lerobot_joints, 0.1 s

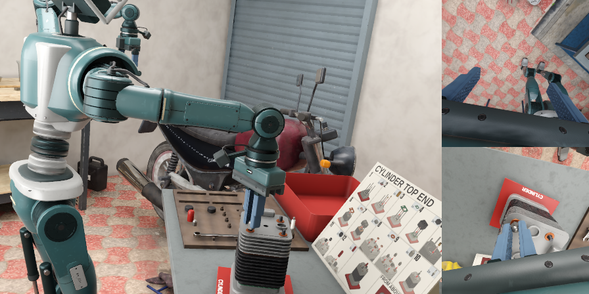R joints 78 115 -83 88 -85 87 -26, 198 -670 208, 0 0 -100, 1 100 0, 12. L joints -9 120 26 112 123 -92 32, 356 348 372, 0 0 -100, 0 -100 0, 110. Torso joints 489. Base. Camera -396 -1345 592, 57 78 -26, 82 -56 12
{"right_j1.pos": 78.4, "right_j2.pos": 115.2, "right_j3.pos": -82.7, "right_j4.pos": 88.4, "right_j5.pos": -84.9, "right_j6.pos": 86.9, "right_j7.pos": -25.9, "right_grip.pos": 11, "left_j1.pos": -9.3, "left_j2.pos": 119.8, "left_j3.pos": 26.1, "left_j4.pos": 112.5, "left_j5.pos": 122.8, "left_j6.pos": -91.5, "left_j7.pos": 32.3, "left_grip.pos": 100, "t1.pos": 489.1, "forward.pos": 0.0, "left.pos": 0.0, "turn_left.pos": 0.0}

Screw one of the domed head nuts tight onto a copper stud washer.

{"right_j1.pos": 78.1, "right_j2.pos": 115.3, "right_j3.pos": -83.0, "right_j4.pos": 88.5, "right_j5.pos": -84.9, "right_j6.pos": 86.2, "right_j7.pos": 3.2, "right_grip.pos": 0, "left_j1.pos": -9.4, "left_j2.pos": 119.8, "left_j3.pos": 26.1, "left_j4.pos": 112.5, "left_j5.pos": 122.8, "left_j6.pos": -91.5, "left_j7.pos": 32.4, "left_grip.pos": 100, "t1.pos": 489.5, "forward.pos": -0.1, "left.pos": -0.1, "turn_left.pos": 0.0}
